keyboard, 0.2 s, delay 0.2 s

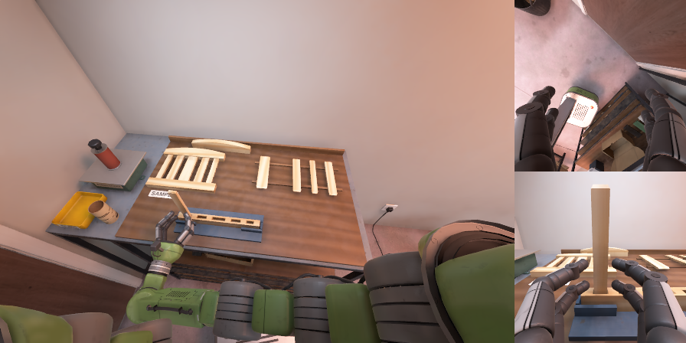R -274 632 295, 12 -2 99, 99 -3 -12, 33, tips 19 -25 146, 18 25 146, -18 25 146, -18 -25 147. L -633 589 -179, 0 100 0, -52 1 85, 126, tips 18 74 147, 18 -74 147, -18 -74 147, -18 74 147. Base. Camera 750, 0 78 63, 100 0 0

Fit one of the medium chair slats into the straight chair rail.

R> d12 s5 k2 z20 thumb 0 -12 0 index 0 12 0 middle 0 12 0 ring 0 -13 0
